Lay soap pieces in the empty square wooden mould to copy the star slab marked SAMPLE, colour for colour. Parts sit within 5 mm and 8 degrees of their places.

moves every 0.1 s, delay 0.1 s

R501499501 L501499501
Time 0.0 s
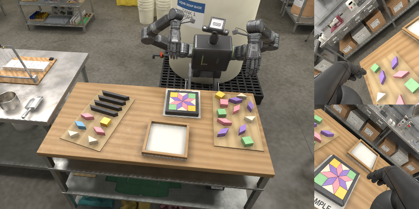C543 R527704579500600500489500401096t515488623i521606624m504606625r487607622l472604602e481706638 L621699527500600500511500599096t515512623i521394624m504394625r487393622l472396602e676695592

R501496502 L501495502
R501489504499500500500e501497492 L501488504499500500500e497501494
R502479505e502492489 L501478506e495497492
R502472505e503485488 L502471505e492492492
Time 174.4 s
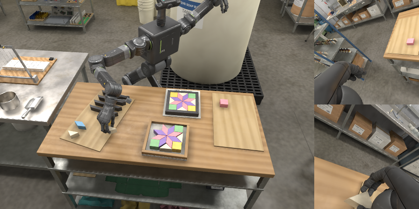C543 R435755467500600500458500409024t515527624i523566625m506567625r490541558l478541552e405713558 L598668658500600500433500574096t515512623i521394624m504394625r487393622l472396602e609675725

R563499514501494500500
R563498514501494500500e519505482
R563498514500494500500e521504481
R563499514500494500500e524503481
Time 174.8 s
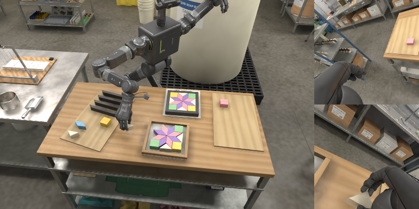C543 R458755472500600500465500406024t515527624i523566625m506567625r490541558l478541552e411715553 L598668658500600500433500574096t515512623i521394624m504394625r487393622l472396602e609675725

R562500514500494500500
R563499514500494500500
R563499514500494500500
R562499514501494500500
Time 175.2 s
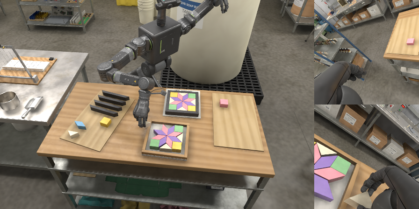C543 R481755477500600499472499404024t515527624i523566625m506567625r490541558l478541552e421717545 L598668658500600500433500574096t515512623i521394624m504394625r487393622l472396602e609675725

R562499514501494499500
R559500513500495500500e538501484
R553503512500496500500e536501487
R540507509500497500500
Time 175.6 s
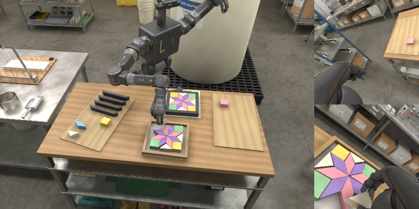C543 R504755482500600500479500402024t515527624i523566625m506567625r490541558l478541552e436719538 L598669658500600500433500574096t515512623i521394624m504394625r487393622l472396602e609675725

R525511506
R512510503
R504506502
hold
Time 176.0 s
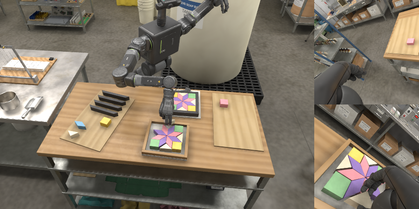C543 R514759484500600500481500402024t515527624i523566625m506567625r490541558l478541552e444720535 L598669658500600500433500574096t515512623i521394624m504394625r487393622l472396602e609675725

hold
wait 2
R499499500
R498499500
hold
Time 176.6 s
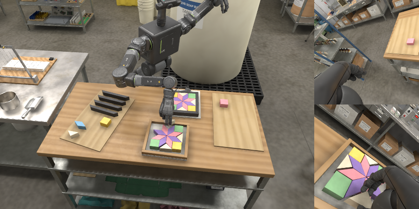C543 R514759484500600500481500402024t515527624i523566625m506567625r490541558l478541552e444720535 L598669658500600500433500574096t515512623i521394624m504394625r487393622l472396602e609675725

hold
hold
R499505501499500499500
R499511501498500499500
R499513501
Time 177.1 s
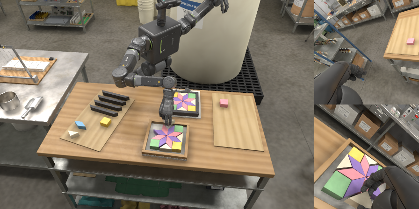C543 R513760484500600500481500402024t515527624i523566625m506567625r490541558l478541552e443720536 L598669658500600500433500574096t515512623i521394624m504394625r487393622l472396602e609675725

R500510499
R499505497
R499503495
R500502496
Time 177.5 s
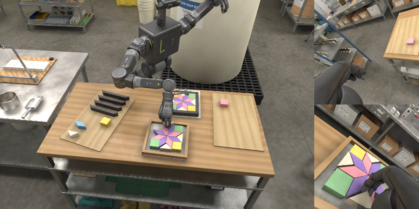C543 R513764483501600499481499402024t515527624i523566625m506567625r490541558l478541552e443722536 L598669658500600500433500574096t515512623i521394624m504394625r487393622l472396602e609675725

R500501497t500504499i500498499m500498499r500501500
Rt500501500i500499500m500499500
Rt500499500i500501500m500501500r500499500
Rt500499500i500502500m500501500r500499500
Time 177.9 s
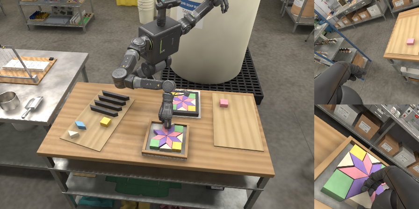C543 R513765482501600499481499402025t515527624i524566625m506567625r490542558l478541552e443722536 L598669658500600500433500574096t515512623i521394624m504394625r487393622l472396602e609675725

Rt500498500i500502500m500502500
R500500500t500498500i500503500m500503500
Rt500496500i500505500m500505500r500500502l500499502
Rr500498503l500500503
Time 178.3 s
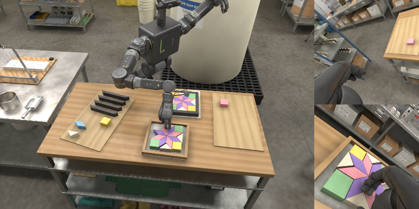C543 R513765482501600499481499402029t515524624i524569625m506569625r490541558l478541552e443722536 L598669658500600500433500574096t515512623i521394624m504394625r487393622l472396602e609675725

Rr500499505l500498505
Rr500500504l500500503
Rr500500503l500500502
Rr500500502l501500502
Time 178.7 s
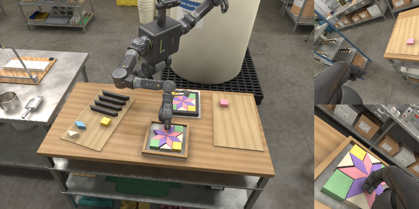C543 R513765482501600499481499402036t515521624i524573625m506573625r490540563l478540557e443722536 L598669658500600500433500574096t515512623i521394624m504394625r487393622l472396602e609675725

Rr500500502
hold
Rr500501501l500499501
hold
R496492500
R490479500
R476473499
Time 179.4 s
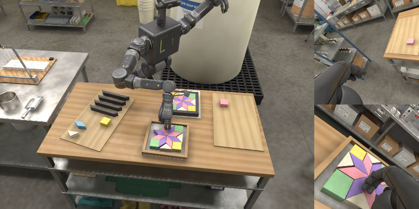C543 R513765482501600499481499402036t515521624i524573625m506573625r490540566l478539559e443722536 L598669658500600500433500574096t515512623i521394624m504394625r487393622l472396602e609675725

R459480497
R444490496500501500500t500499500
R438496496
R438498496
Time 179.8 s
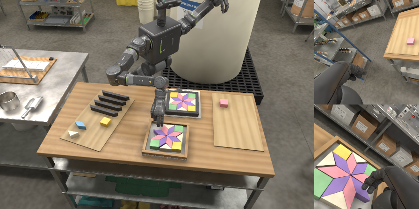C543 R499757481501600498481499402037t515521624i524573625m506573625r490540566l478539559e432719540 L598669658500600500433500574096t515512623i521394624m504394625r487393622l472396602e609675725

R439499496501501500500
R439499496
R440499496
R439499495500501500500
